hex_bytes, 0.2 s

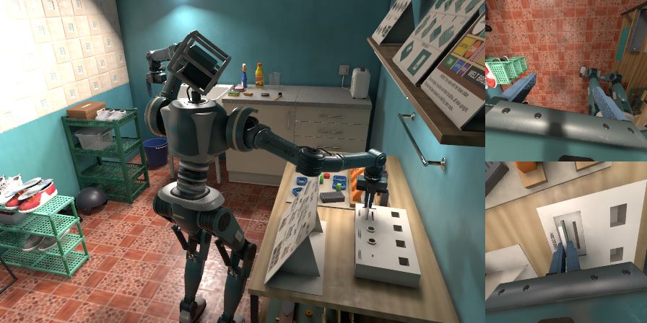R 492 760 1174, 0 100 2, 96 0 -29, 5. L -475 458 1847, 0 100 0, 87 0 -49, 110. Base. Camera 870, -1 43 90, 100 3 0

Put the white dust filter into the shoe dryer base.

7FC80283A800800800FFE800800800800800800000800800800
